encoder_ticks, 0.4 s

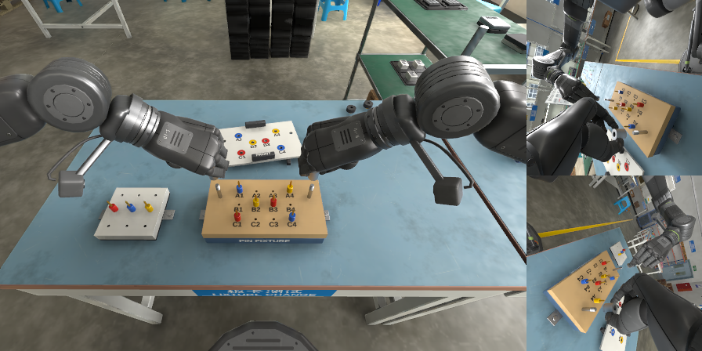R joints 93 55 -74 125 97 -59 -38, 418 -97 941, 39 7 -92, -17 99 0, 5, tips 15 34 125, 15 64 126, 6 44 71, -10 40 63, -21 40 57. L joints 109 57 -93 123 111 -49 -58, 417 96 942, 42 -15 -89, 34 94 0, 6, tips 15 -31 124, 15 -61 126, 7 -44 71, -10 -41 63, -21 -40 57. Torso joints 203. Base. Head 0 44. Camera 140 1 1280, 62 0 -79, 0 -100 0
3102,2679,1211,3469,3148,1378,1610,5,15,34,125,15,64,126,6,44,71,-10,40,63,-21,40,57,3284,2694,988,3445,3307,1492,1390,6,15,-31,124,15,-61,126,7,-44,71,-10,-41,63,-21,-40,57,203,0,0,2048,2048,2549

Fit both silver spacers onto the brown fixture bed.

3093,2681,1207,3470,3140,1385,1607,1,14,36,123,15,61,125,6,44,71,-10,40,64,-21,40,57,3276,2694,984,3446,3299,1499,1389,3,14,-32,124,16,-58,125,7,-43,71,-10,-41,63,-21,-40,57,203,0,0,2048,2049,2549
